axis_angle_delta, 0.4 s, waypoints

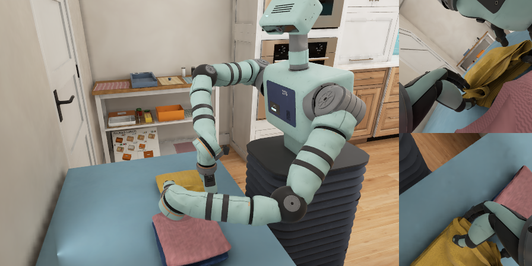R 410 74 33, 0 -65 -76, 0 76 -65, 37, tips 13 15 104, 17 64 105, 3 64 105. L 540 75 35, 2 -47 -88, -3 88 -47, 24, tips 13 -23 104, 18 -59 105, 4 -61 105. Base. Camera 639 832 588, -24 -89 -39, -96 27 -2

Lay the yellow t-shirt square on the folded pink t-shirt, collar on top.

right position: -0.1 2.1 1.6; rotation: 1.00 0.00 -0.03 14.1; gripper: 3.7; thumb: 0.0 -0.1 0.1; index: 0.0 0.1 0.0; middle: 0.0 0.1 0.0
left position: -0.1 2.1 1.5; rotation: 1.00 0.07 0.01 7.9; gripper: 2.5; thumb: 0.0 0.2 0.1; index: 0.0 -0.1 0.0; middle: 0.0 0.2 0.0
base: 0.0 0.0 0.0
